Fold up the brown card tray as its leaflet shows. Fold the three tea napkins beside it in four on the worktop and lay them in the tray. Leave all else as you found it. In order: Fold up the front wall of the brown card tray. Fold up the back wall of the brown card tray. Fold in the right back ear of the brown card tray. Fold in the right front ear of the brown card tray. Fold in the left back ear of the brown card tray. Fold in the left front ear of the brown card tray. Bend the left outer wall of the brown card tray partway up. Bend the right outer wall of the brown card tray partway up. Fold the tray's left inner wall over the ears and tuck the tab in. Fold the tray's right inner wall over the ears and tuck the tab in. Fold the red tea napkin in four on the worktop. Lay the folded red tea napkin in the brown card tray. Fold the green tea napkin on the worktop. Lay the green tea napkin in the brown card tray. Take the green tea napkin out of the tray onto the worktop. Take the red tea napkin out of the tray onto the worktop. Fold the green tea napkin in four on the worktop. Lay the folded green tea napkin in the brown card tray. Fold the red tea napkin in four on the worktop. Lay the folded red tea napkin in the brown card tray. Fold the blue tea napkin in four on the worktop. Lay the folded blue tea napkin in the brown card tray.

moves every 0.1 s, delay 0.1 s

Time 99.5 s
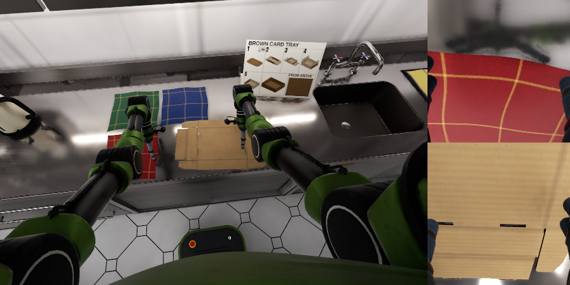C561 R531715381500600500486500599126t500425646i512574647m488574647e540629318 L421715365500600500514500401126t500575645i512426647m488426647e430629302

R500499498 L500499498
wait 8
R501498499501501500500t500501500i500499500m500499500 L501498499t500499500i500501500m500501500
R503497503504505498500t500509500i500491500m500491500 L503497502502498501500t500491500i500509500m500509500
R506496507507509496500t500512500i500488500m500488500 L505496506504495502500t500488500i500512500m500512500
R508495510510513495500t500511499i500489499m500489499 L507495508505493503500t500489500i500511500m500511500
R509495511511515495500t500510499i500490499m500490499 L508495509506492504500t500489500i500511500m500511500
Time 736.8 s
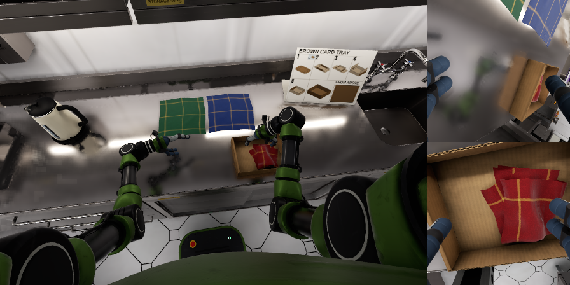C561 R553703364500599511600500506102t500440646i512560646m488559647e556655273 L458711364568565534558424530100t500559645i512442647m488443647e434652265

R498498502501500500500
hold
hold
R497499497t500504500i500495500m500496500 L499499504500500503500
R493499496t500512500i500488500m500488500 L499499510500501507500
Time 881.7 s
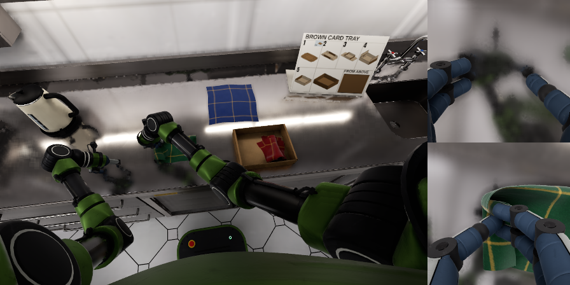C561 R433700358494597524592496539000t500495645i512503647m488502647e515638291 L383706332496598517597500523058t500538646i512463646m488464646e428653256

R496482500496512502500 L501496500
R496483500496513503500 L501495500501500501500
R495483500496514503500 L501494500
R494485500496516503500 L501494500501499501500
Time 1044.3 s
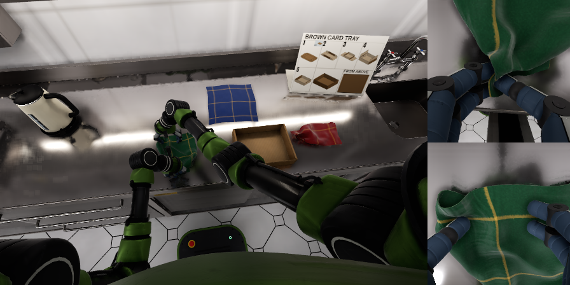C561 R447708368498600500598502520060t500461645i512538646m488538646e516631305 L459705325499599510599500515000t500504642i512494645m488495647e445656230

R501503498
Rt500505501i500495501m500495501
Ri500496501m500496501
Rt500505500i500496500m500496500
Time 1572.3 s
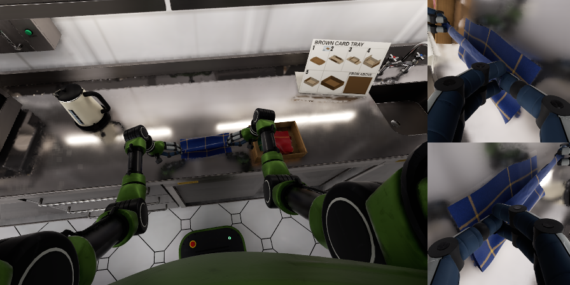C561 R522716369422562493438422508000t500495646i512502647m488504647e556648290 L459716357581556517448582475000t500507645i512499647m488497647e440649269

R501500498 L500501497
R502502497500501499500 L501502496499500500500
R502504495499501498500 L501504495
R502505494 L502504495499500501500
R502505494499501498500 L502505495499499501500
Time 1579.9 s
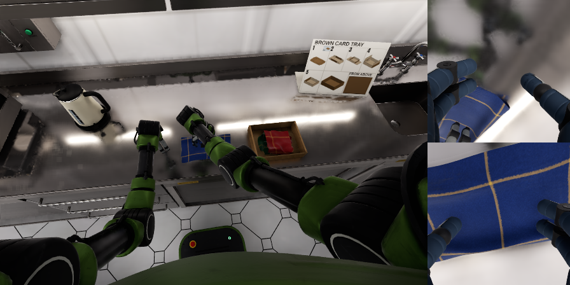C561 R488718372498600500400498504080t500451646i512548647m488548647e516632304 L435711366512599499450507586046t500532645i512469647m488469647e440650265

R499507500 L499499504505512501500
R500507499 L499499504504511501500
R501504499500500499500 L500499503503508501500
hold
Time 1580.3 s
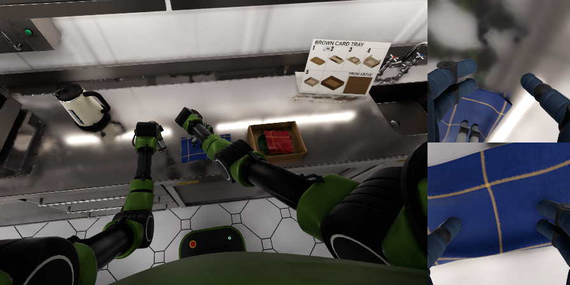C561 R487721372500600500400500504080t500451646i512548647m488548647e514628307 L434711368510599503464501593046t500532645i512469647m488469647e439651264

hold
hold
hold
hold
hold
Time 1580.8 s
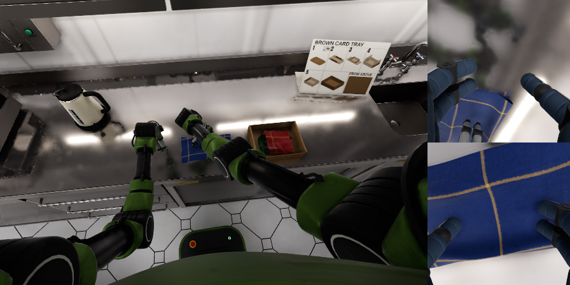C561 R487722372501600500400501504080t500451646i512548647m488548647e513627308 L434711369510599504468500595046t500532645i512469647m488469647e439651264

L501500498
L502500498
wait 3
L501500499
R501502498e499501502 L501503499e500503503
R501506498e499505502 L500507499e500507503
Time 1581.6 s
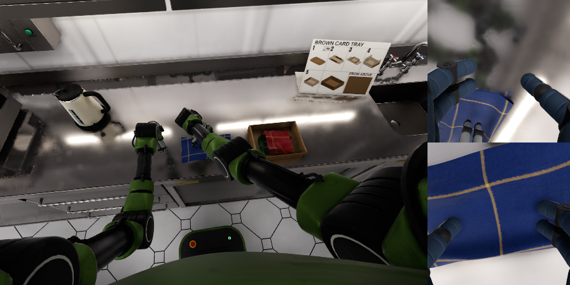C561 R487722372501600500400501504080t500451646i512548647m488548647e513627308 L434711369510599504468500595046t500532645i512469647m488469647e439651263

R501509498e499508502 L500509499e500510503
Re499506502
hold
L501500499
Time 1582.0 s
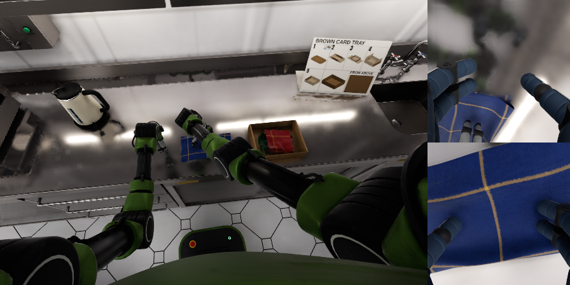C562 R492725369501600500400501505080t500451646i512548647m488548647e517630305 L439715366510599503468500595046t500532645i512469647m488469647e443654261

hold
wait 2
R502500499500500501500
R501501499500499502500
R502502499
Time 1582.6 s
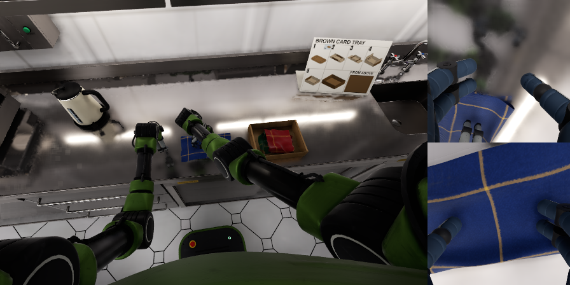C562 R492725369500600500400500505080t500451646i512548647m488548647e517630305 L439714366510599503468500595046t500532645i512469647m488469647e443654261

R501502499500499502500
R502502498
R501502498
R501502498
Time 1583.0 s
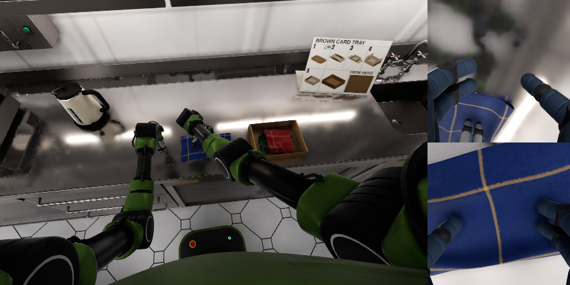C562 R492726369498600500400498504080t500451646i512548647m488548647e518631305 L439714366510599504468500595046t500532645i512469647m488469647e443654261

R501502499
R501502499
hold
hold
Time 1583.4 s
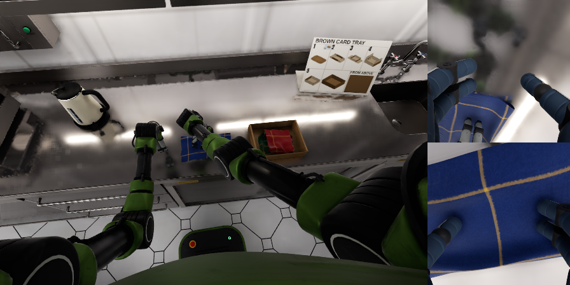C561 R491726369499600500400499503080t500451646i512548647m488548647e517630306 L438714366510599504468500595046t500532645i512469647m488469647e443654260

hold
hold
R501501498500499501500
R501501498500497501500
R501501498500496501500
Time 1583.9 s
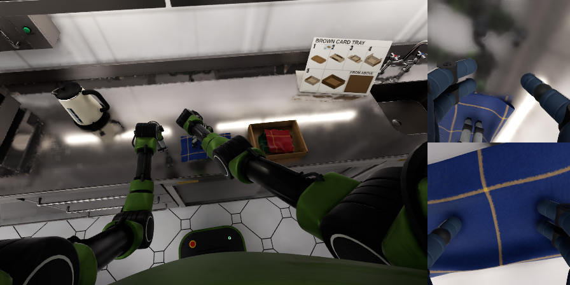C561 R491726369499600500400499503080t500451646i512548647m488548647e517629306 L438714366510599504468500595046t500532645i512469647m488469647e443654261

R501501499500494500500
R501501499500493500500
R501501499500492500500t500501500
R501501499500491501500
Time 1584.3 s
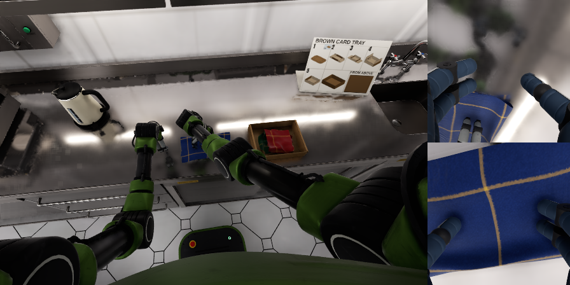C561 R491726369499600500400499497080t500451646i512548647m488548647e517630305 L438714366510599504468500595046t500532645i512469647m488469647e443654261

R501501499500490501500
R501501499500488501500
R501501499501487500500
R500500499500486500500
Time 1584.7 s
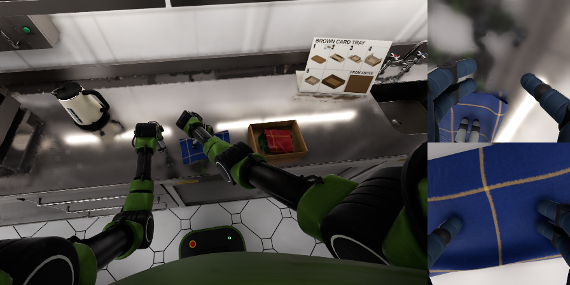C561 R491726369499600499401499487080t500451645i512548647m488548647e518633303 L438714366510599504468500595046t500532645i512469647m488469647e443654261

R500501499500485500500m500501499
R500501500500484501500
R500501500500482501500
R501501500500481501500
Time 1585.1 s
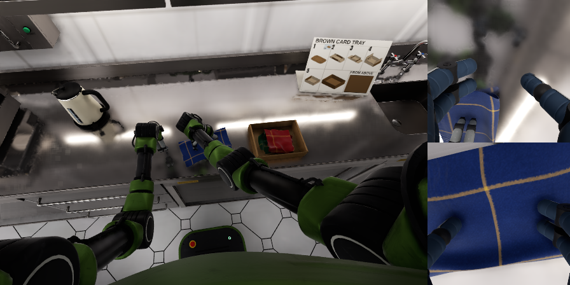C561 R491726370499600499404499471080t500451645i512548647m488548646e520636300 L438714366510599504468500595046t500532645i512469647m488469647e443654261

R500501501500479500500m500499501
R500502501500478501500
R500501501500477501500
R500501501500476501500
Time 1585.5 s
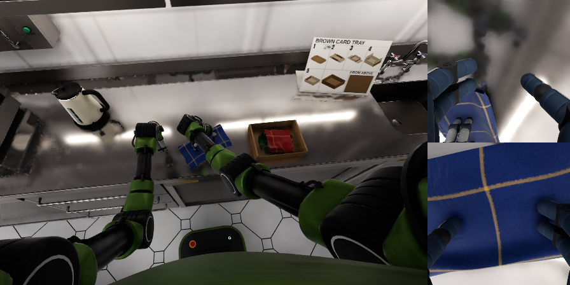C561 R490726370499600499413499451080t500451645i512548647m488548647e522639297 L438714366510599504468500595046t500532645i512469647m488469647e443654261

R500502501500476501500
R500502501500475500500
R500501501500475500500
R500501501500474500500
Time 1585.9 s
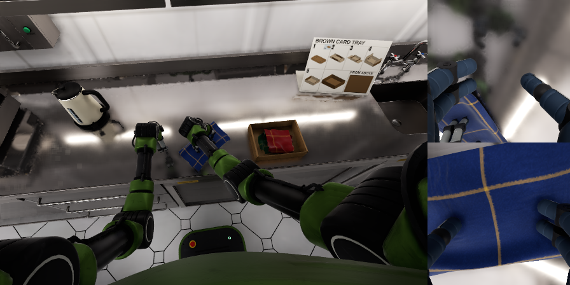C561 R487725373499600499429499430080t500451645i512548647m488548647e523641296 L435713367510599504466500594046t500532645i512469647m488469647e442653262

R500502502500474501500
R500502502500475501500
R501501501500475501500
R500501501500476500500
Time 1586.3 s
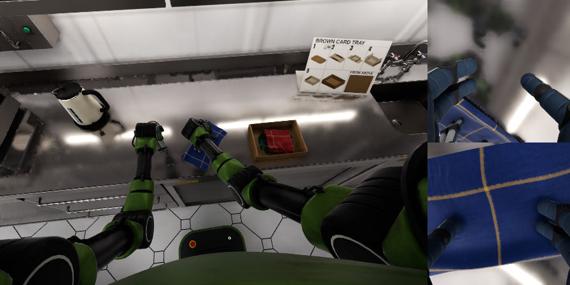C561 R490726372499600499449499414080t500451645i512548647m488548647e528645289 L438714366510599504468500595046t500532645i512469647m488469647e443654261

R500502501500477500500m500501500
R500502501500478500500t500499500
R500502501499479500500
R500502501499480500500
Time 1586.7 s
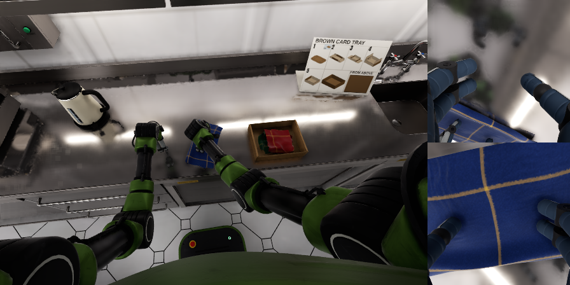C561 R486725375500600499473499404080t500451645i512548647m488548647e528645290 L435713367510599504466500594046t500532645i512469647m488469647e442653262

R500501501500480500500
R500501501500481501500t500501500
R500502501500482501500
R501502500500485500500
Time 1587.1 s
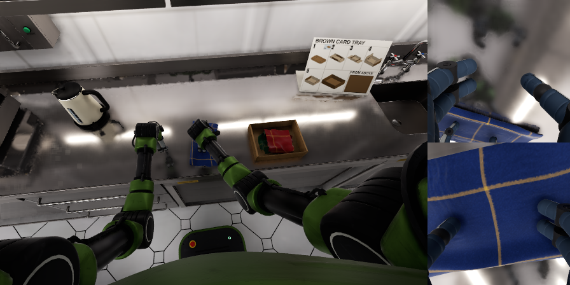C561 R486725376500600499490499400081t500450645i512548647m488548647e530646289 L435713367510599504466500594046t500532645i512469647m488469647e442653262

Rt500501501
Rm500499500
hold
hold
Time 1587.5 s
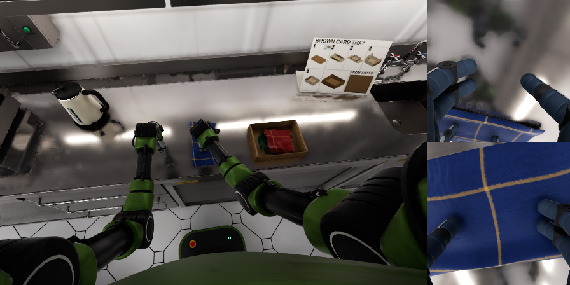C561 R486725376500600499503499400080t500451646i512548647m488548647e531647288 L435713367510599504466500594046t500532645i512469647m488469647e442653262

R501502499 L501500500
R501499499499500501500 L504500501
R501497499 L508499501500501499500
R501494499 L512499502
R502492499499499501500 L515499502500502499500
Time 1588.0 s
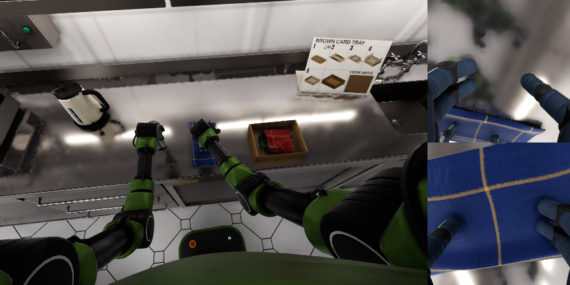C561 R489726374500600499502499400080t500451646i512548647m488548647e533648285 L439714366510599503468500595046t500532645i512469647m488469647e443653261

R502491499 L517499502500502499500
R503491499t500499499 L518500502500502499500
R502494499500500501500 L514499502
R501496499500500501500 L509500501500501500500
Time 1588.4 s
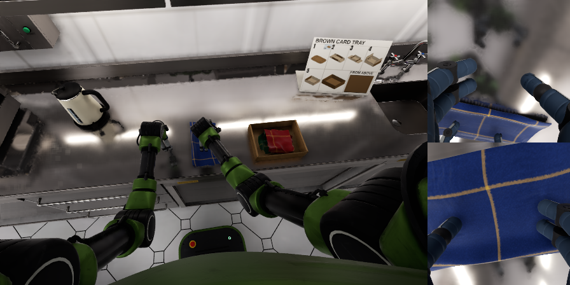C561 R487726373499600498503498400080t500451646i512548647m488548647e532651284 L442716366511599503469501595046t500532645i512469647m488469647e442655261

hold
hold
L500499499
hold
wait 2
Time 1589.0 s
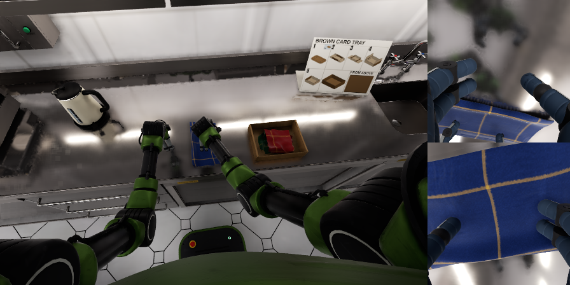C561 R487725373498600498503498400081t500451645i512548647m488548647e532651284 L443716367511599503470501595046t500532645i512469647m488469647e443655262

R503497500500499501500t500509500i500492500m500492500 L508500500500501500500
R505495500500499503500t500513500i500488500m500488500 L516500501500502499500
R509494500500498504500t500513500i500488500m500488500 L526501503500503499500
R512494500500498505500t500507500i500493500m500494500 L532501504500503499500
